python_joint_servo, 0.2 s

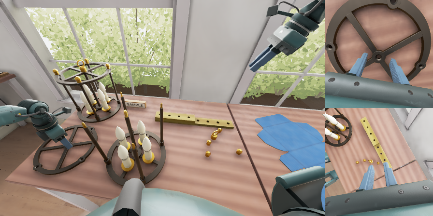R joints 117 75 -90 83 -68 98 -40, 459 -429 349, 24 34 -91, 82 -58 0, 24. L joints 93 52 -118 80 -83 66 -20, 512 358 32, 0 0 -100, -72 -69 1, 55. Torso joints 381. Base. Camera 112 -17 517, 74 -16 -66, -21 -98 0
right.servo_j([2.033, 1.302, -1.563, 1.442, -1.194, 1.716, -0.702])
right.gripper.move(0.024)
left.servo_j([1.631, 0.902, -2.052, 1.391, -1.442, 1.153, -0.354])
left.gripper.move(0.055)
torso.move(0.381)
base.move(0.000, 0.000, 0.000)

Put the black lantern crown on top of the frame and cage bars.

left.servo_j([1.594, 0.889, -2.053, 1.370, -1.450, 1.120, -0.358])
